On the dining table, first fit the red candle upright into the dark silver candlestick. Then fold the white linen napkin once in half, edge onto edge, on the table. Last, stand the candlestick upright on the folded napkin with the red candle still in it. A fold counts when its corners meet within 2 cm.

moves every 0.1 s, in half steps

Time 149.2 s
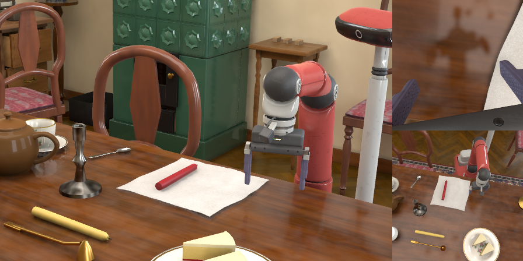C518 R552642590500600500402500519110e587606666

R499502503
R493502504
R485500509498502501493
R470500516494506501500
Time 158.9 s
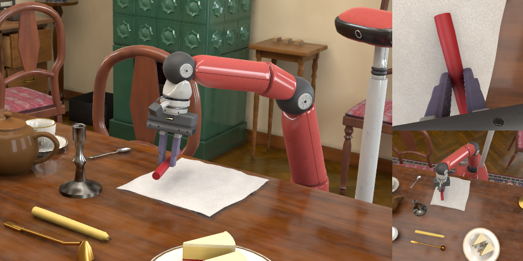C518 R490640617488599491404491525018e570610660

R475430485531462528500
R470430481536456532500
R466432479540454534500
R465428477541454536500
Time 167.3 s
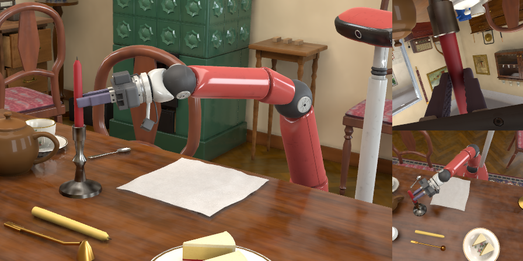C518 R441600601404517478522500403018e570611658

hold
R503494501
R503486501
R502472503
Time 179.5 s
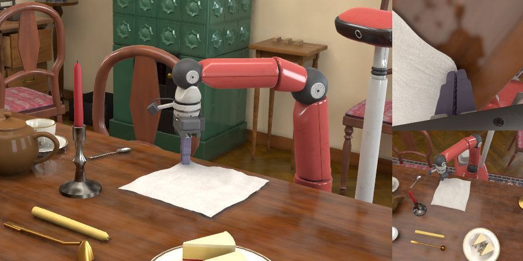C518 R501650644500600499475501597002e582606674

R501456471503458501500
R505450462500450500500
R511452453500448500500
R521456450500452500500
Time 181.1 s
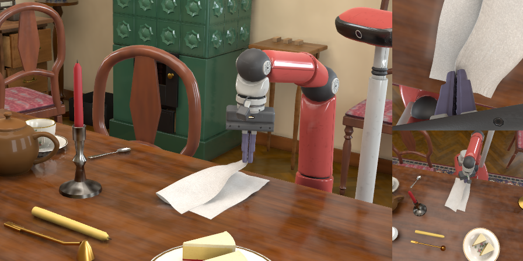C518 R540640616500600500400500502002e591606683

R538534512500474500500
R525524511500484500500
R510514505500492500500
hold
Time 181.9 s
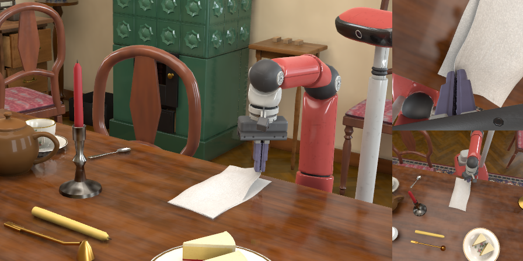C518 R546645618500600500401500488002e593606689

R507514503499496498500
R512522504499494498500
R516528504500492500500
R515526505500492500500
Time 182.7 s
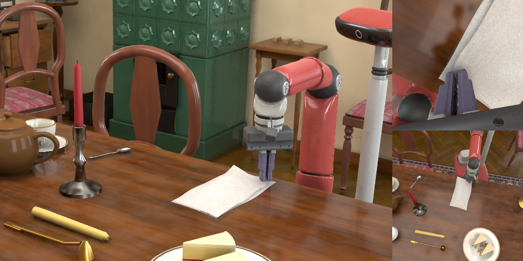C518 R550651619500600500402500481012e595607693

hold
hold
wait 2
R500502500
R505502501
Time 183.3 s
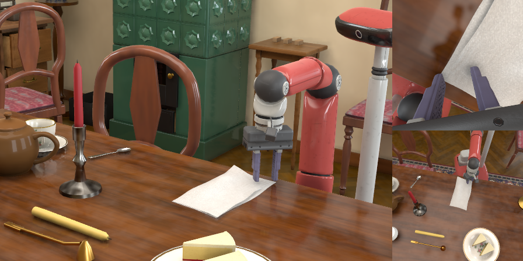C518 R550651619500600500402500481036e595607693

R515504502
R527502507
R535500507500500500507
R530492503
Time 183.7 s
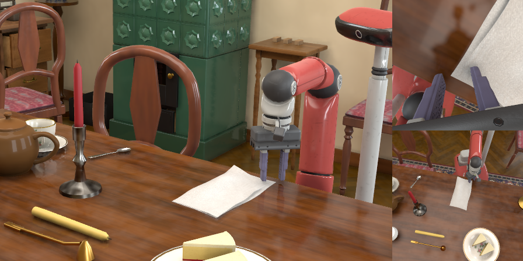C518 R556651620500600500402500481041e596607696

R519480496500500500522
R498462485
R484450477500500500513
R480456479
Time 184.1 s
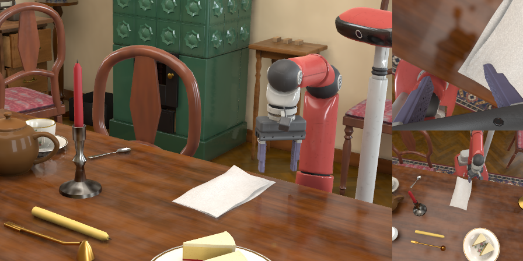C518 R557643617500600500402500481070e595607693

R485472486
R492488495
R497498499
hold
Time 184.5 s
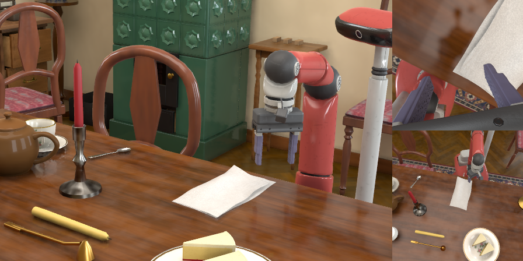C518 R555639616500600500402500481070e594606689

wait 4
R498502501
hold
hold
R487500501496506500500
R469494500489512505500
R444488496480522510500
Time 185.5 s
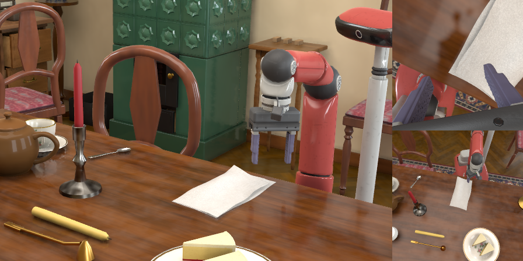C518 R551638615498600496401498485070e594606690

R421482494471530513500
R404478493464538515500
R395474493461542517500
R388472493458544519500
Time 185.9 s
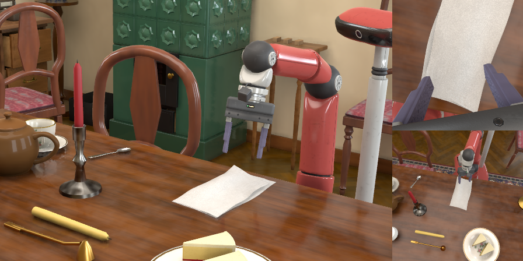C518 R532633614484595474402487514070e595606692

R384470493458546519500
R384472493460544519500
R383476492462540518500
R383480492467536515500
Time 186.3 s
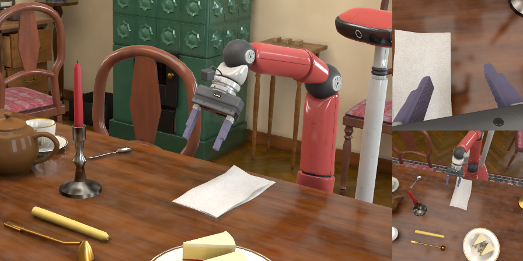C518 R507626612460580456414484549070e594606690

R383482492471532513500
R384486491473530514500
R384488491473528514500
R386488490475528513500
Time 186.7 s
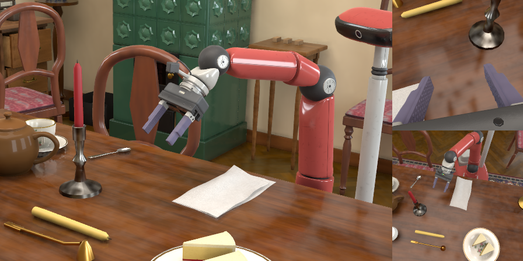C518 R481622610442566452429490570070e588606681

R390488492475528513500
R400488493477524512500
R413490495480520510500
R437494496485516507500
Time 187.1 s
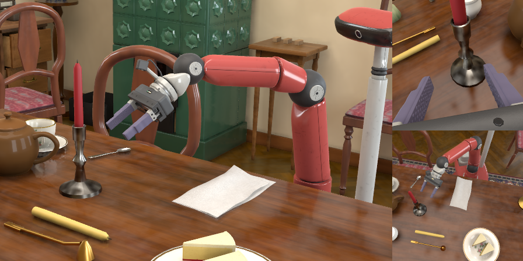C518 R459619609429553454444498583070e579607669

R463496497490510503500
R484498500495504503500
R497502502
R501500502
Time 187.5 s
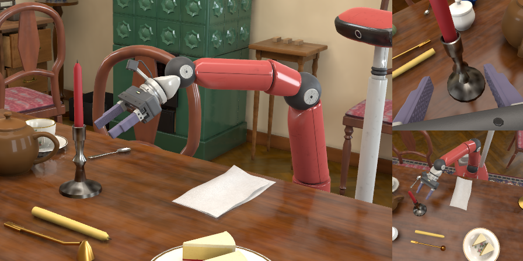C518 R454619609426550455448500585070e577607667

hold
R500502500
R491502494
R478504487
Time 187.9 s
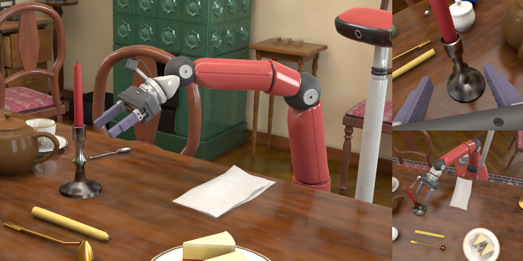C518 R453619608426550455448500585070e576608666

R462506476
R449508470500502500495
R448508468
R456504473501500502497
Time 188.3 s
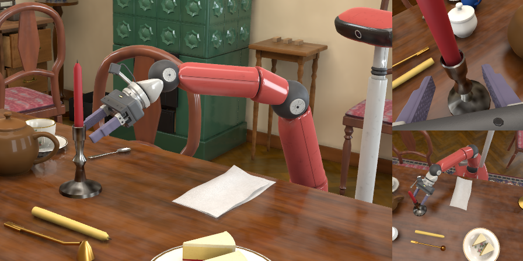C518 R443620602426550455449500586065e566612657

R471500483
R485500490
R495500496498502501500
hold
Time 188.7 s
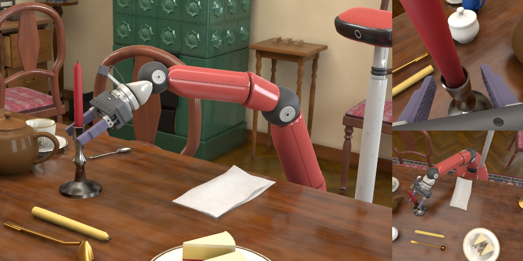C518 R438620599426550456449500586062e561614653

hold
hold
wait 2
R504496502
hold
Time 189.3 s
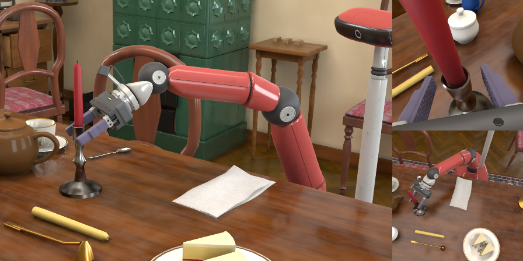C518 R438620599425550456449500586062e561614653

R504498502
hold
hold
R504500502500500500494
hold
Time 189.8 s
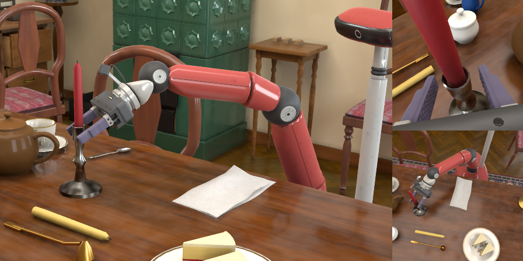C518 R439620599425550456449500586056e562614653

R501500502500500500494
hold
R503502501500500500494
hold
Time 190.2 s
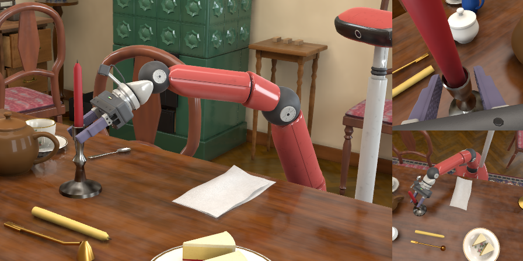C518 R439620599426550456449500586044e561614653

R501500502500500500494
R501500502
R503500501500500500494
hold
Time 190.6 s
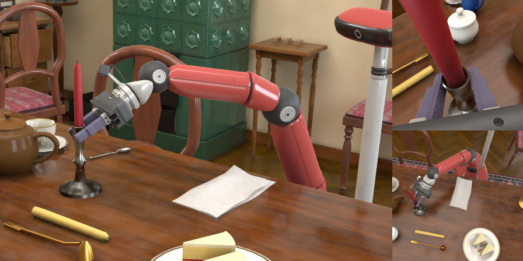C518 R438620599426550456449500586032e561614653

R503500501500500500494
hold
R503500501499498503494
hold
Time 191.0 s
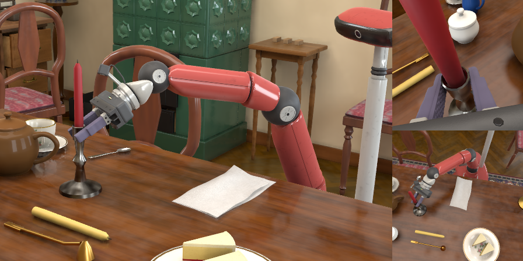C518 R438620599426550455448500586031e561614653

R503500501500500500500
hold
R504496502
R504490502
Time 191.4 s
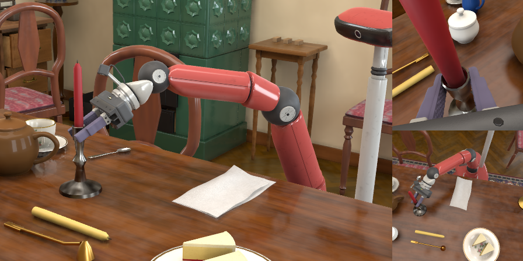C518 R438620599426550456449500586031e561614653

R505478501
R511462503
R525458506
R545462505499502503500
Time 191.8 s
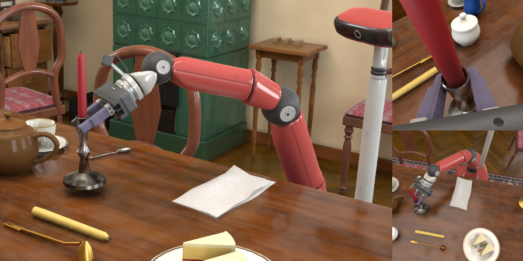C518 R442614599426551456449500586031e562614653

R563472504499504503500
R577484503498506501500
R583496506498508501500
R586500506498510501500
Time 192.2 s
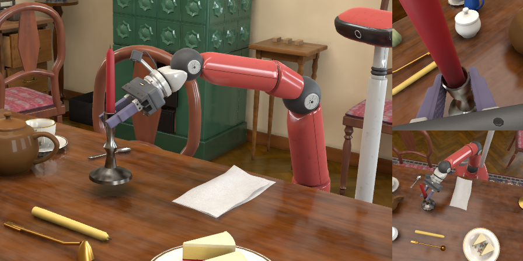C518 R458611600423549460454499589031e576609661

R587500505499510498500
R587500505499510498500
R586500506500510500500
R585502505500510500500
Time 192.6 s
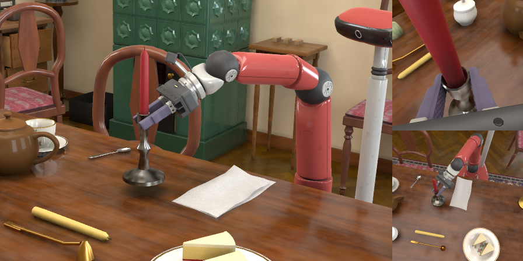C518 R477612601420550467461499592031e585606675

R584500503498510501500
R585500505498510501500
R586500506498510501500
R586500506500512500500
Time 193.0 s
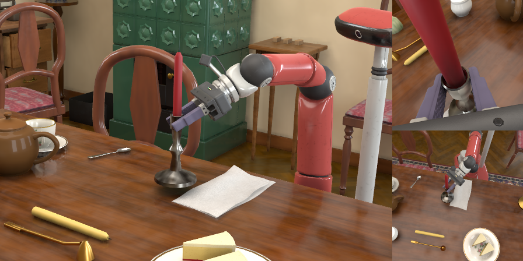C518 R495612602418550472468500595031e590606687

R586500506500512500500
R585502505500510500500
R582504504498510501500
R578508504500510500500
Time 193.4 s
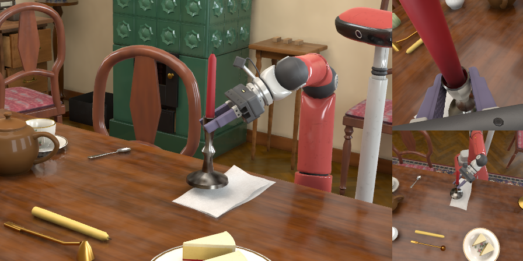C518 R513613602416550479476500597031e592607693

R564512506500508500500
R546520503
R529524501
R515522502
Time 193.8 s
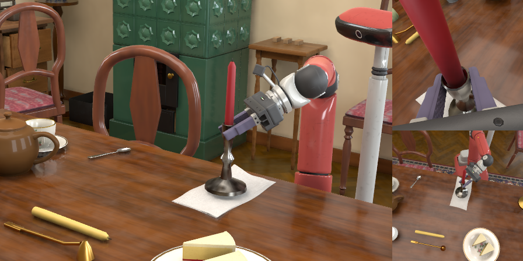C518 R522618603415550481478500598031e594607696

R507514503
R501508502
R500504500
hold
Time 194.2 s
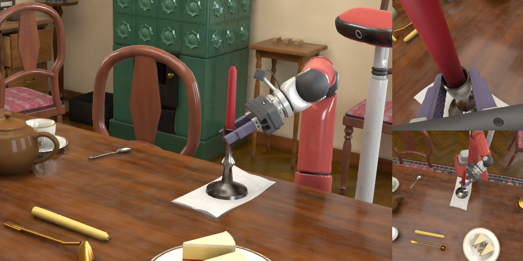C518 R523619603415550481478500598031e594607696

hold
R498502501500500500531
hold
hold
hold
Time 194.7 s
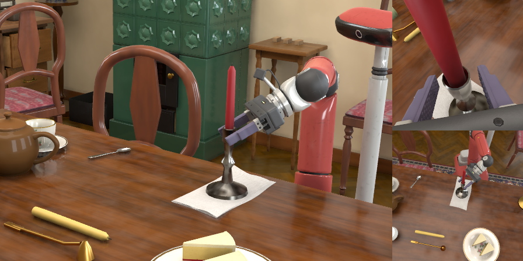C518 R523619603415550481478500598061e594607696

hold
hold
R505502501e493500504
R515502505
R532500511
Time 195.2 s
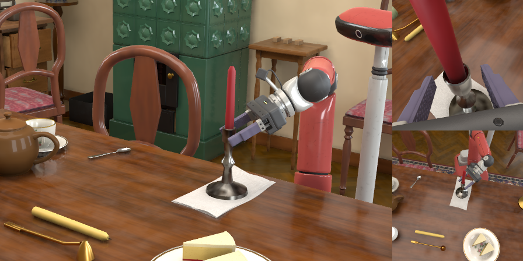C518 R524619603415550481478500598062e593607697

R553496515
R570488516500500500514
R579482518
R569480517500500500515
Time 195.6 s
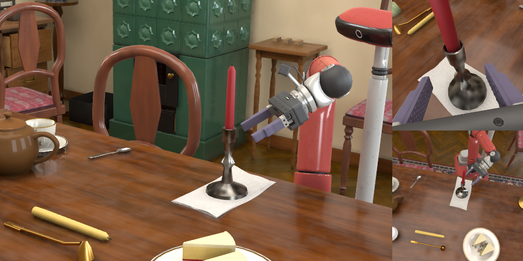C518 R539616606415550481478500598076e595608702

R547486511
R525494506
R508498502
hold
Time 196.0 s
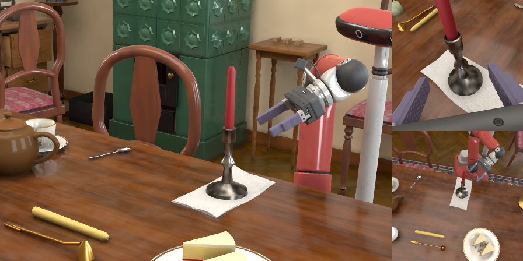C518 R546614608415550481478500598080e595609703

hold
hold
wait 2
R495504499
hold
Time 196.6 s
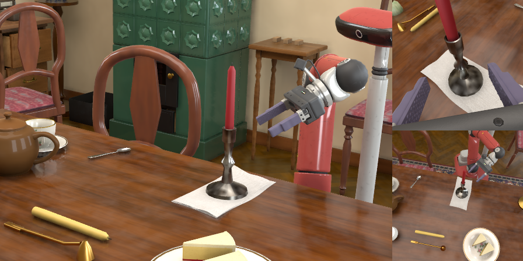C518 R546614608415550481478500598080e595609703

R496504500
hold
hold
hold
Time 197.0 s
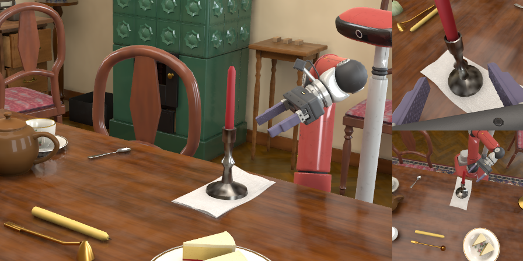C518 R546614608415550481478500598080e595609703

hold
hold
hold
hold
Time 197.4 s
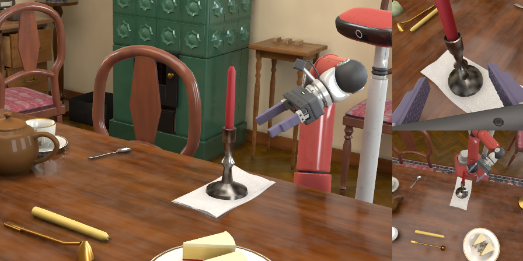C518 R546614608415550481478500598080e595609703

done
